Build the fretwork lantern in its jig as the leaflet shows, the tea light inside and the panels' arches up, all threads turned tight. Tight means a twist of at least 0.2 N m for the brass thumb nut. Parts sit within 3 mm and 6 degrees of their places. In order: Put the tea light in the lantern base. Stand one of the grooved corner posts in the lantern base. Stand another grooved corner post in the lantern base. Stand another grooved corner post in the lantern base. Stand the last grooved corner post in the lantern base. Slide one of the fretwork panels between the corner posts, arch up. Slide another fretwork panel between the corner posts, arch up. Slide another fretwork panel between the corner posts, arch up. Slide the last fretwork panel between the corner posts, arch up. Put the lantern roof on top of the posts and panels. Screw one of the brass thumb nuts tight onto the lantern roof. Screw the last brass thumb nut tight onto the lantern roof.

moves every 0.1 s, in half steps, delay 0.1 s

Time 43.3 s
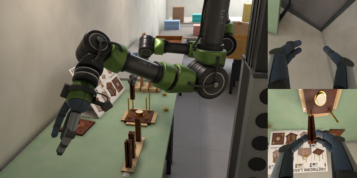C523 R494620564461592509477500403018t500481645i512516647m488516646e598567536 L451586379456587478530491405060t500539646i512463646m488463646e549568429

R503572499
R503568499
R503556499
R502544501
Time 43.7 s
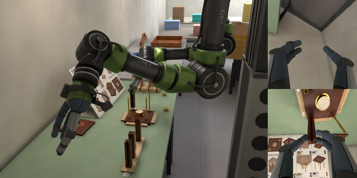C523 R494632564461592509477500403018t500481645i512516647m488516646e597567536 L451586379456587478530491405060t500539646i512463646m488463646e549568429

R504526502
hold
hold
hold
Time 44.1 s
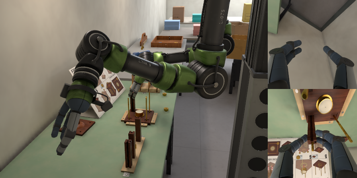C523 R494638564460591509477499403018t500481645i512516646m488516646e596567536 L451586379456587478530491405060t500539646i512463646m488463646e549568429

hold
R502500501t500505498i500496499m500496499
Rt500502500i500499500m500499500
R502496501t500499500i500501500m500501500
R502490501t500498500i500502500m500502500
R503474499t500497500i500503500m500503500
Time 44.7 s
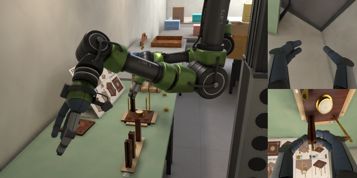C523 R494638564461591509477500403020t500480645i512517647m488517647e596567536 L451586379456587478530491405060t500539646i512463646m488463646e549568429

R503452499t500496500i500504500m500504500
R504426497500498500500t500495500i500507500m500507500
R503404495
R501384487500496500500
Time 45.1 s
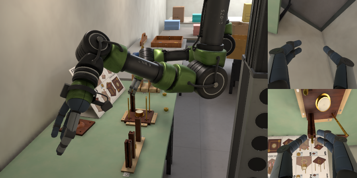C523 R494630564461591509478499403030t500475645i512523647m488523647e598567536 L451586379456587478530491405060t500539646i512463646m488463646e549568429

R503370475500494500500t500499500
R504370453499488502500
R506384430499482502500
R508418402500474504500
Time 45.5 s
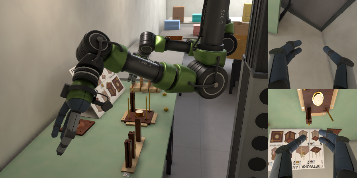C523 R494612561460591508481500402034t500474645i512525647m488525647e599566537 L451586379456587478530491405060t500539646i512463646m488463646e549568429

R510456379500468504500
R511488364500462504500
R509506358501458503500
R510516357503452504500
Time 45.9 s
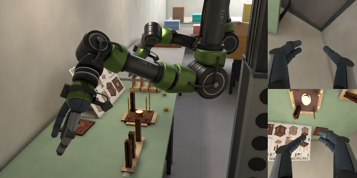C523 R495602543458591501497500400034t500474645i512525647m488525647e601566542 L451586379456587478530491405060t500539646i512463646m488463646e549568429

R510520357505446504500
R512524357510438507500
R511524359514430509500
R510526366515424509500
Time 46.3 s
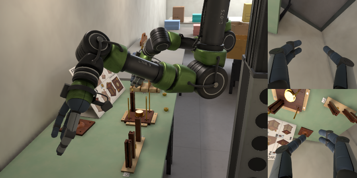C523 R496605516457590491530505405034t500474645i512525647m488525647e598566550 L451586379456587478530491405060t500539646i512463646m488463646e549568429

R505526372515418509500
R499526374510416507500
R492528370504414500500
R486530365498414490500
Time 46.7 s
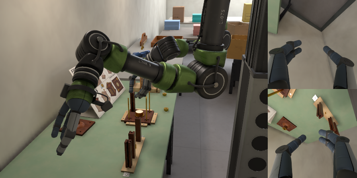C523 R497608497458589482563514424034t500474645i512525647m488525647e595566551 L451586379456587478530491405060t500539646i512463646m488463646e549568429

R479534366494418484500
R475552378492428479500
R477572399493442481500
R483582432495460487500
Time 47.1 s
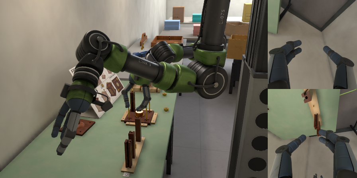C523 R494614475478591465591507460034t500474645i512525647m488525647e588568544 L451586379456587478530491405060t500539646i512463646m488463646e549568429

R491576463497478492500
R498552486
hold
hold
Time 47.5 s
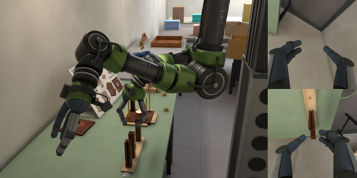C523 R492626466490592461597500476034t500474645i512525647m488525647e581568539 L451586379456587478530491405060t500539646i512463646m488463646e549568429

hold
hold
R500524500
R500546500498498499500
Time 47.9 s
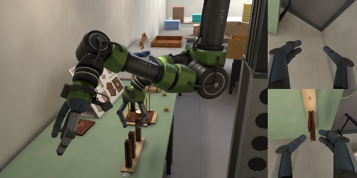C523 R492628466490592461597500476034t500474645i512525647m488525647e581568538 L451586379456587478530491405060t500539646i512463646m488463646e549568429

R500560500
R502556501
R502538501
hold
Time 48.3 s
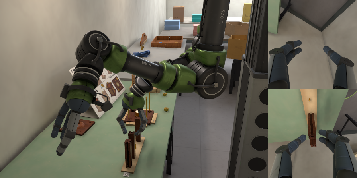C523 R492636466491591460597499477034t500474645i512525647m488525647e580568537 L451586379456587478530491405060t500539646i512463646m488463646e549568429

hold
R503502504
hold
hold
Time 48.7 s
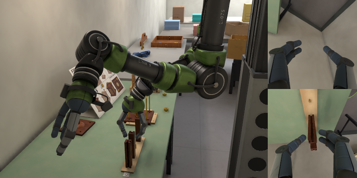C523 R492638466491591460597500477034t500474645i512525647m488525647e580568537 L451586379456587478530491405060t500539646i512463646m488463646e549568429

R504500502t500508500i500494500m500495500
R504502502502502501500t500509500
Rt500505500i500494500m500495500
Rt500504500i500494500m500495500
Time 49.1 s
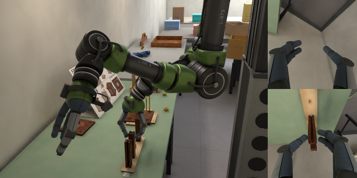C523 R492639466491591461597500477023t500481645i512521647m488521647e580568537 L451586379456587478530491405060t500539646i512463646m488463646e549568429

Rm500495500
Rt500503499i500498499m500498499
Rt500506498i500496498m500497499
R502496501t500508497i500495498m500496498
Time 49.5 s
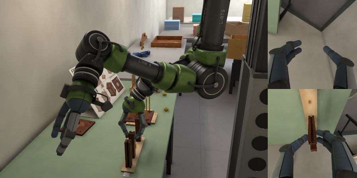C523 R492639466491592461597500476019t500482646i512518647m488518647e580568537 L451586379456587478530491405060t500539646i512463646m488463646e549568429

R502480501i500494498m500495498
R502462501
R503442504499504502500
R505428513499510502500
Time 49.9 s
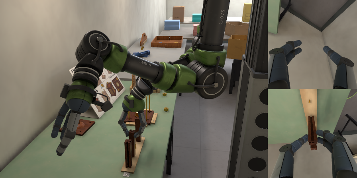C523 R492635466490592461597500476017t500483645i512518647m488518646e581568538 L451586379456587478530491405060t500539646i512463646m488463646e549568429

R507414532500526500500
R509404553500542500500
R510400573500556500500
R508400586500564500500
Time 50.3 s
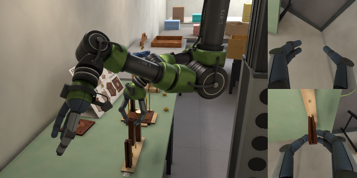C523 R492624470486592462594500465017t500483645i512518647m488518646e583568540 L451586379456587478530491405060t500539646i512463646m488463646e549568429

R506404596500568500500
R503408601500570500500
R502414605500570500500
R500420608500570500500
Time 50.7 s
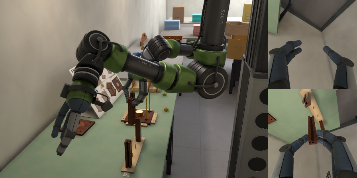C523 R493608485473591469575500434017t500483645i512518647m488518646e588568544 L451586379456587478530491405060t500539646i512463646m488463646e549568429

R499428615500570500500
R498436618500572500500
R495448624500572500500
R493462627500572500500
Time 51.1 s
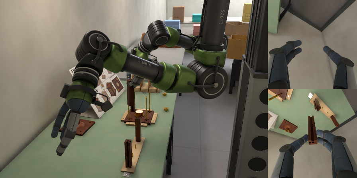C523 R492596503463591481544499410017t500483645i512518647m488518646e590568544 L451586379456587478530491405060t500539646i512463646m488463646e549568429

R490480630500570500500
R489500632501568498500
R489520627503564499500
R490538617502558501500
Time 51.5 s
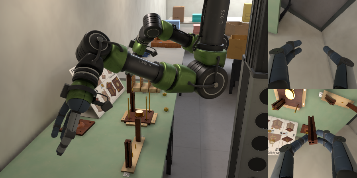C523 R491591524459591496506498400017t500483645i512518647m488518646e590568542 L451586379456587478530491405060t500539646i512463646m488463646e549568429

R492548587502544501500
R496550556502528501500
R500536529
R501520512
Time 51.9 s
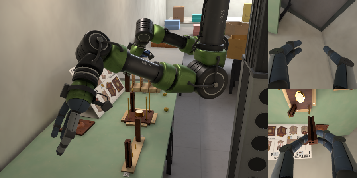C523 R489599541460591508478499402017t500483645i512518647m488518646e589568540 L451586379456587478530491405060t500539646i512463646m488463646e549568429

R502508505500502500500
R502502501
hold
hold
